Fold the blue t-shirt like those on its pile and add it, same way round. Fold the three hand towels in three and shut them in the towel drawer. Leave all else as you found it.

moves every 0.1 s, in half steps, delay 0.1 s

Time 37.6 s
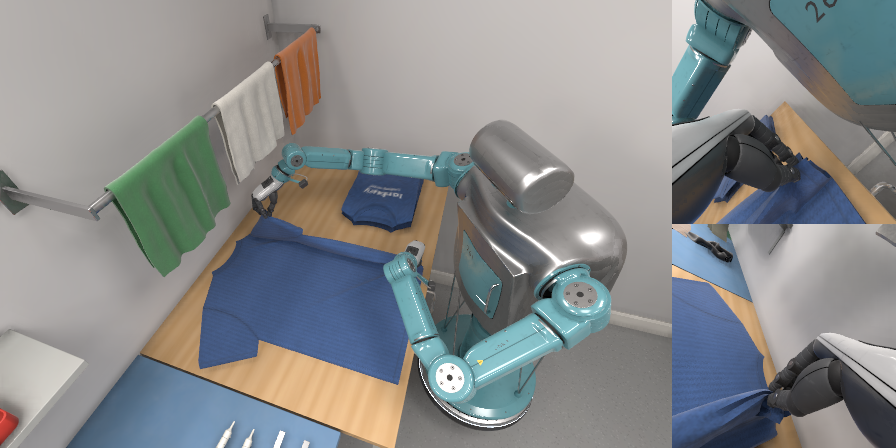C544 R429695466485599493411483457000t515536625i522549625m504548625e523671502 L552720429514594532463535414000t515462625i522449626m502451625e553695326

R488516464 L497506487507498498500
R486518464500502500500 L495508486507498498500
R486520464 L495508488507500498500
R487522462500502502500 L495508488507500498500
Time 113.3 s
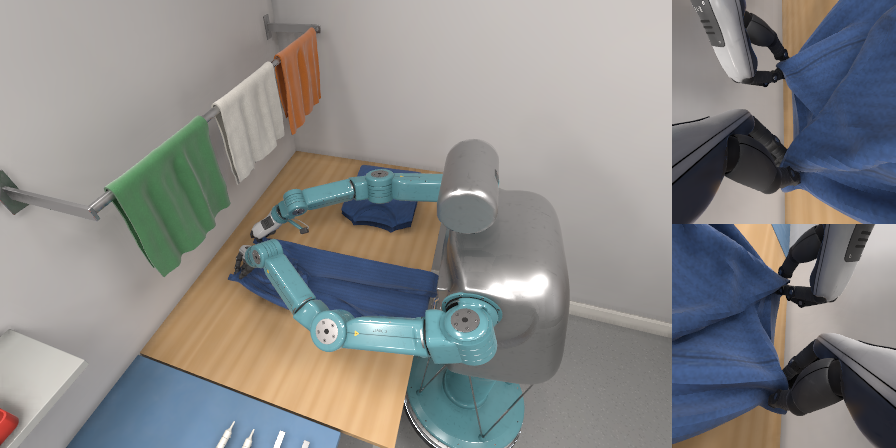C544 R423718464468585543415495447000t514537625i520552625m503551627e526677476 L411718425449584484538506408000t514466625i521451625m505450627e489690356

hold
hold
R506488498501500502500 L506488498501500502500
R511476496501500504500 L511474496501500504500
R516466497502500506500 L515466493500500506500
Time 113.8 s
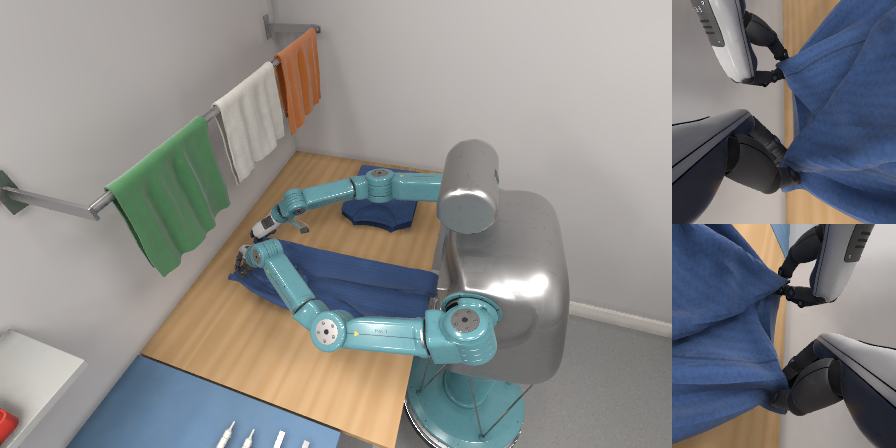C544 R423717463468584543415495447000t514537625i520552625m503551627e527677477 L412717425448584485538506408000t514466625i521451625m505450627e488690355

R520462495502500506500 L518464492500500506500
R523458492503500508500 L523460492502500506500
R525456492503500508500e513482533 L524456490503500508500e494496470
R528454490503500508500e513480533 L528454489503500508500
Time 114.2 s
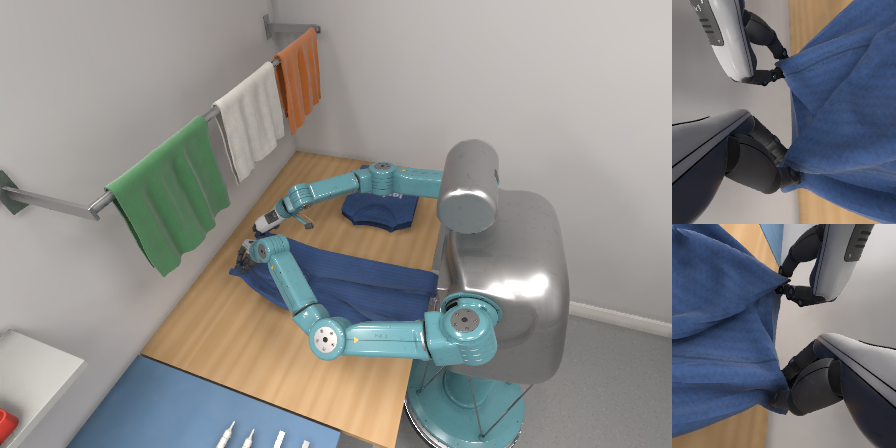C544 R428707462463582545416491447000t514537625i520552625m503551627e530674486 L416708424444581486537509408000t514465625i521451625m505450627e487690349

R530452490503500508500e517482532 L532452487503500508500t507458478
R535454490503500509500e517486530 L534452488503500509500
R536452488501500510500e516486528 L536452488503500509500
R540456487503500509500e515488527 L540456487503500509500
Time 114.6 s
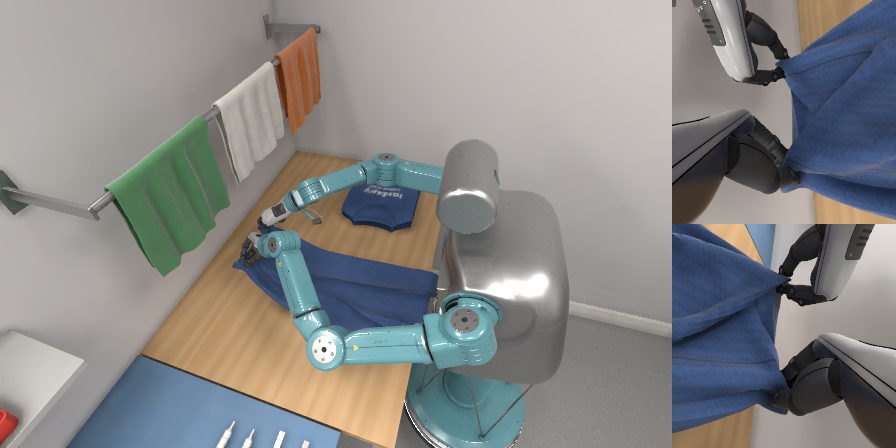C544 R434697460457578546417486447000t514537625i520552625m503551627e534670493 L423697421438578488536514408000t514465625i521451625m505450627e487689343

R542458486504500511500e517488526 L541458484502500512500
R542458486504500511500 L543460483502500512500
R544460485504500511500 L544460485504500511500
R542466486504500511500 L542466486504500511500
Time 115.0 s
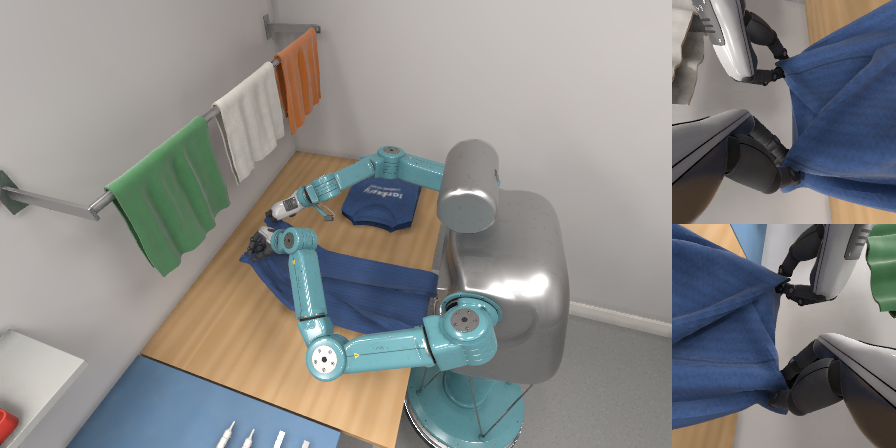C544 R443687456451573548418480446000t513537625i520552625m503551627e537668498 L432687418431572490535520408000t514465625i521451625m505450627e487689338

R540468487503500509500 L539468485501500510500
R538472487503500508500 L538472487503500508500
R536476488503500508500 L536474488503500508500
R532480489503500508500 L532480489503500508500
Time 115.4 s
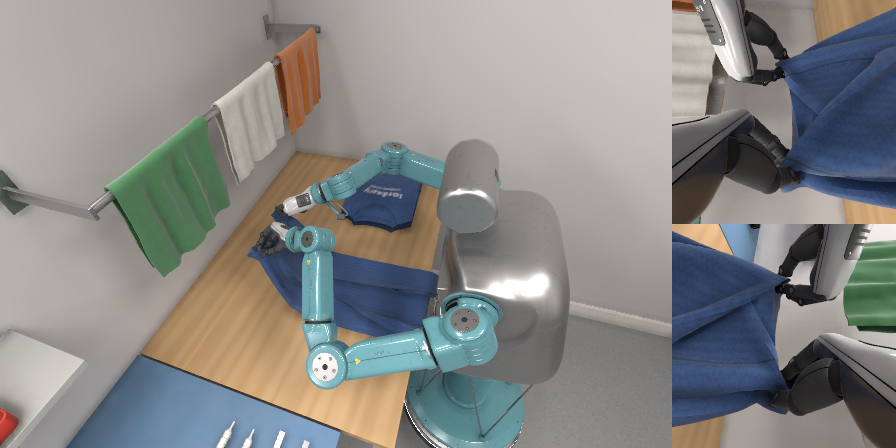C544 R451681454446568549420476446000t513537625i521552625m503551627e539667500 L440681415427568491533524409000t513465625i521451625m505450627e487689335

R527484491502502506500 L527484491500500506500
R515490495 L515492495
R504496499500500500500
R500500500
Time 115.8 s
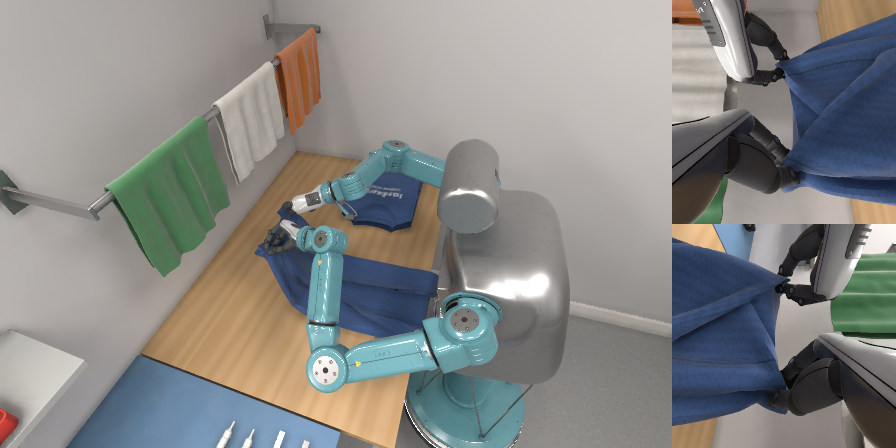C544 R456677452443565551420473446000t513537625i521552625m503551627e540666502 L445678413424564492532526409000t513465625i521451625m505450627e487689334

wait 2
B499500500
B494500500
B483500500
L504496499503500501500 B470500500
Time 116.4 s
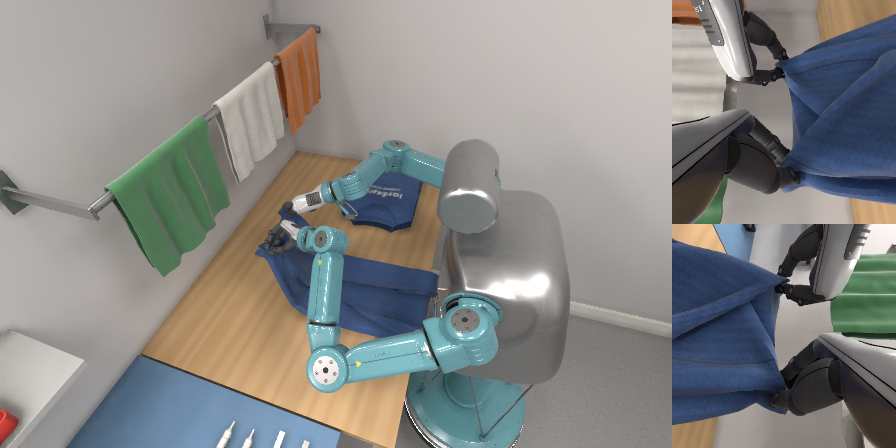C544 R457678452444565550420473446000t513537625i521552625m503551627e543666501 L446678413424565492532526409000t513465625i521451625m505450627e490689333

B459500500
B450500500
B443500500
L502500499 B439499500
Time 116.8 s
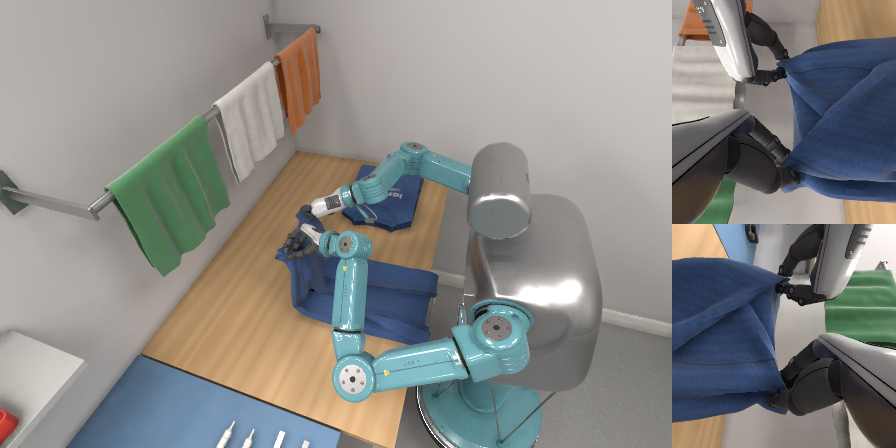C544 R476678445443565550420473446000t513537625i521552625m503551627e564666494 L465678406424564492532527409000t513465625i521451625m505450627e510689325

B438499500
B440500500
B445500500
B453500500
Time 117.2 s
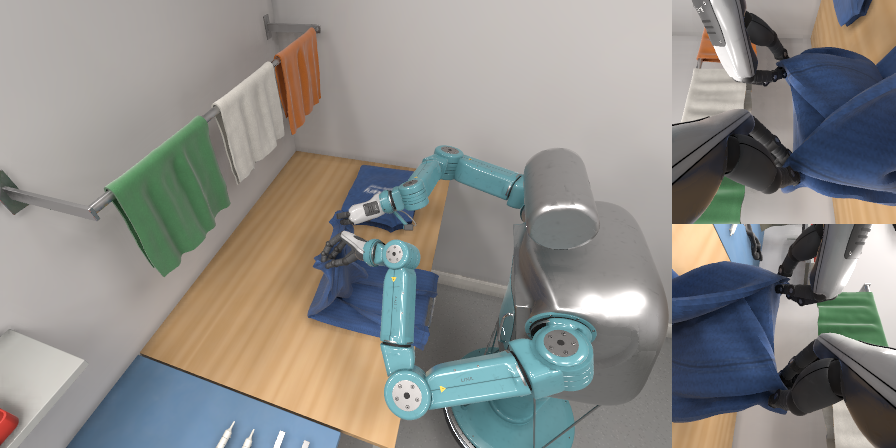C544 R502677436443565551421473446000t513537625i521552625m503551627e589666485 L491678398424564492532527409000t513465625i521451625m505450627e536690317

B462500500
B473500499
B485500500
hold
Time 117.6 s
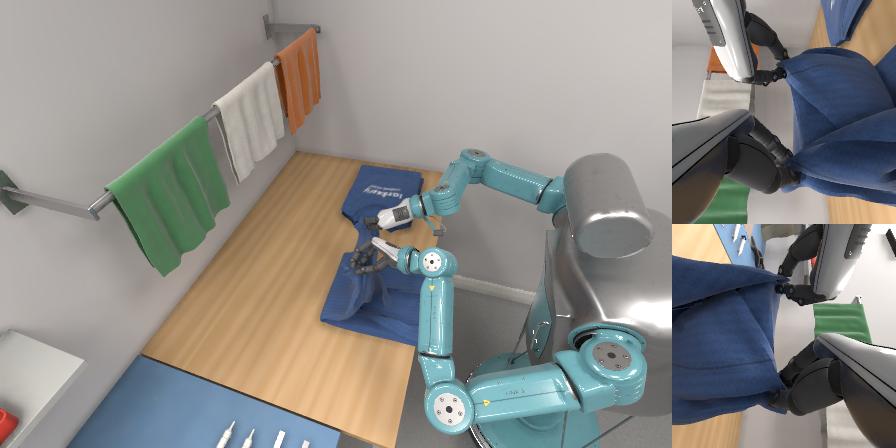C544 R517677432443565551421473446000t513537625i521552625m503551627e602666481 L506677393424564493532527409000t513465625i521451625m505450627e548690313

hold
hold
hold
hold
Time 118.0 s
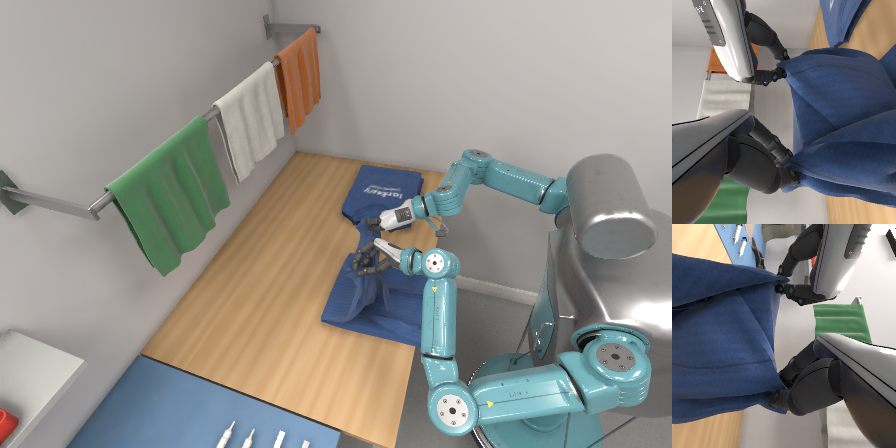C544 R517678432443565551420473446000t513537625i521552625m503551627e601666481 L506678393424564492532527409000t513465625i521451625m505450627e548690313

hold
hold
hold
hold
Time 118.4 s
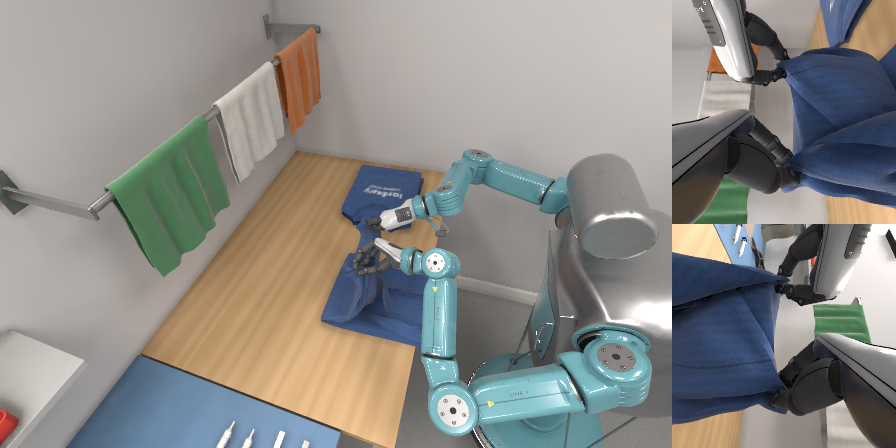C544 R517677431443565551421473446000t513537625i521552625m503551627e601666481 L506678393424564492532527409000t513465625i521451625m505450627e548690313

hold
hold
R508506497501500502500 L508506497501500502500
R517512494502500506500 L515512495502500506500
